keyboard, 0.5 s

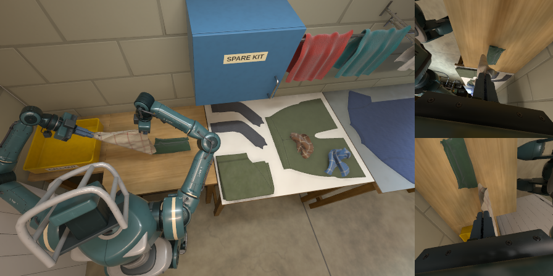R -276 760 459, -24 97 -3, 11 0 -99, 2. L -518 747 429, 63 77 6, -5 -3 100, 2. Base. Camera 1080, 2 87 49, 100 -2 0

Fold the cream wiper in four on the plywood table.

R> d2 r8 s4 i1 l3 x2 L> d1 f7 s2 k2 q2 l2 x2
